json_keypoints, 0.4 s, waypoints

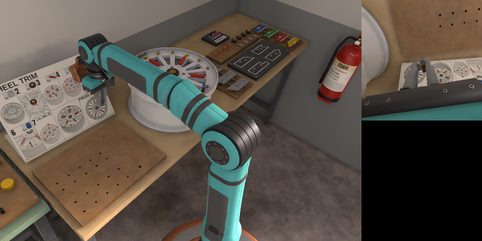R 675 57 179, 0 1 -100, -20 98 1, 18. Base. Camera -105 459 919, 48 -53 -70, -69 -72 8
{"arm": {"points": [674.7, 55.6, 299.0, 678.4, 38.7, 178.7, 670.9, 75.7, 179.2]}, "base": [0.0, 0.0, 0.000]}

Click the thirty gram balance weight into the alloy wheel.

{"arm": {"points": [697.1, -112.2, 333.5, 699.5, -121.3, 213.4, 693.9, -101.7, 213.6]}, "base": [-0.2, 0.0, 0.000]}
